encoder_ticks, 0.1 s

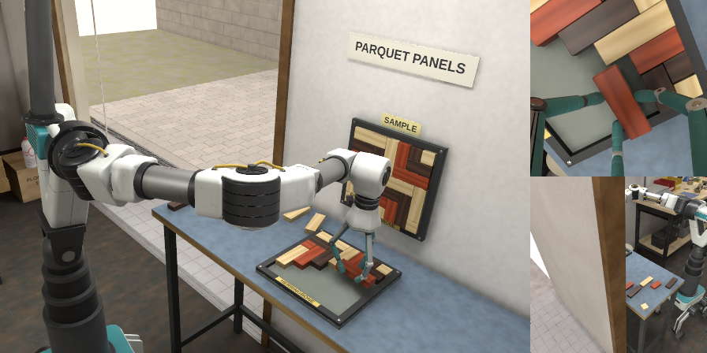R joints 117 66 -119 90 98 -80 72, 597 -508 51, 0 0 -100, 64 -77 0, 42, tips 0 -27 198, 26 15 199, -23 11 199. Torso joints 265. Base. Camera -162 -1114 797, 53 71 -46, 81 -58 5
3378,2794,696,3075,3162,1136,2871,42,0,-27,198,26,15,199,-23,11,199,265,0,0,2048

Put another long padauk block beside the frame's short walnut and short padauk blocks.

3375,2793,695,3075,3160,1140,2871,28,0,-25,198,18,10,198,-18,11,199,265,0,0,2048
